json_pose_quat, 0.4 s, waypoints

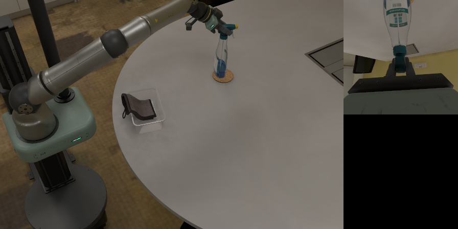R 114 842 289, 32 70 -64, -91 41 0, 21. Base. Camera 1173 -44 1305, -57 33 -75, 50 86 -1
{"arm": {"position": [0.114, 0.842, 0.289], "rotation": [0.357, -0.491, 0.762, 0.228], "gripper": 0.021}, "base": [0.000, 0.000, 0.000]}

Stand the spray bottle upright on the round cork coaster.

{"arm": {"position": [0.102, 0.867, 0.276], "rotation": [0.338, -0.546, 0.723, 0.253], "gripper": 0.011}}
